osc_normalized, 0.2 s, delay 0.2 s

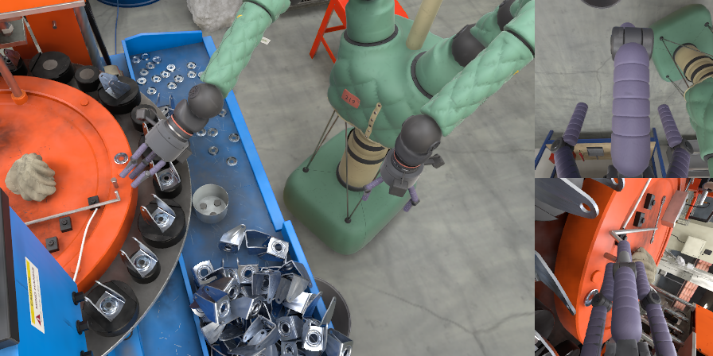R 906 -146 1008, 82 -14 -56, 54 51 67, 24. L 480 276 964, 0 0 -100, 0 -100 0, 102. Camera 1125 430 1940, -40 -33 -85, -71 70 6

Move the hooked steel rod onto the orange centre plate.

[0.081, -0.012, -0.062, 0.000, 0.000, 0.000, 0.53, 0.000, 0.000, 0.000, 0.000, 0.000, 0.000, -1.00]
